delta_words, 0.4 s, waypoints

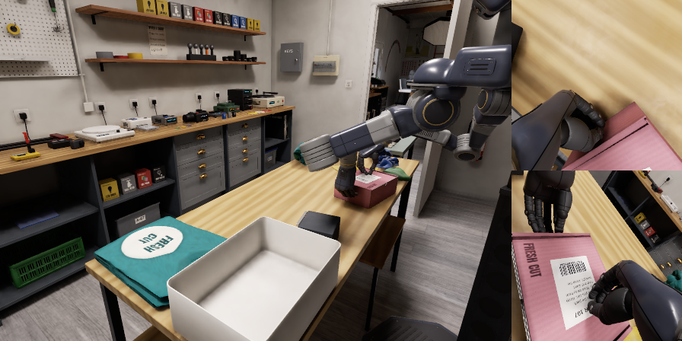R 498 440 1215, 8 100 -2, -98 8 16, 2, tips 14 37 124, 21 53 124, 4 54 124, -13 57 121, -28 58 109. L 382 478 1097, 54 71 45, 55 -70 45, 0, tips 15 -44 122, 22 -55 126, 4 -49 125, -12 -51 122, -27 -53 109. Base. Camera 1336, 0 33 94, 100 1 0

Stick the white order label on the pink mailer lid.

R left 40 down 2 near 32 tipaway 0 open 3t500499500i500504501m500503502r500500500l500500500 L left 1 tipaway 0t499499500i500503499m500501499r500499500l500500500 B500500500
